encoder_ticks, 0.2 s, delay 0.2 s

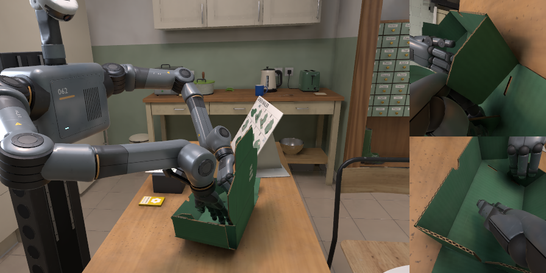R joints 60 45 -69 92 79 -67 -21, 568 -100 37, -9 -36 -93, 20 91 -37, 26, tips 58 103 74, 33 143 96, 6 149 106, -22 144 97. L joints 66 64 -102 97 12 2 11, 614 133 34, 64 -1 -77, 7 100 4, 0, tips 16 -36 123, 24 -50 125, 6 -51 124, -13 -51 121. Torso joints 655. Base. Camera 834 -729 522, -35 89 -30, 93 36 -3
2730,2560,1261,3090,2946,1285,1804,26,58,103,74,33,143,96,6,149,106,-22,144,97,2804,2782,882,3156,2185,2069,2176,0,16,-36,123,24,-50,125,6,-51,124,-13,-51,121,655,0,0,2048

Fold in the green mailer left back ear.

2770,2641,1296,3237,2975,1220,1919,26,58,103,74,33,142,96,6,150,106,-22,144,97,2884,2765,795,3166,2207,2031,2210,0,25,-76,100,22,-25,112,6,-40,119,-13,-46,119,652,0,0,2047
